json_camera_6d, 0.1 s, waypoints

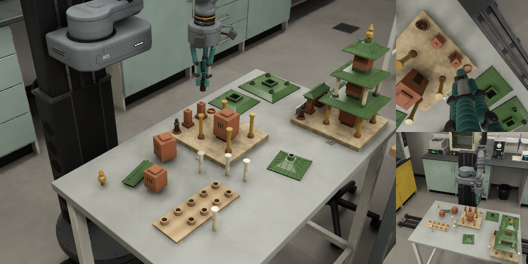R 16 -165 1486, -2 83 56, -74 -39 55, 16. Camera 856, 0 -82 -57
{"arm": {"position": [0.016, -0.165, 1.486], "rotation": [-0.669, 0.408, -0.621, -0.743, -0.386, 0.547], "gripper": 0.016}}

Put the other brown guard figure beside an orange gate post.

{"arm": {"position": [0.043, -0.119, 1.546], "rotation": [-0.670, 0.415, -0.615, -0.742, -0.378, 0.553], "gripper": 0.012}}
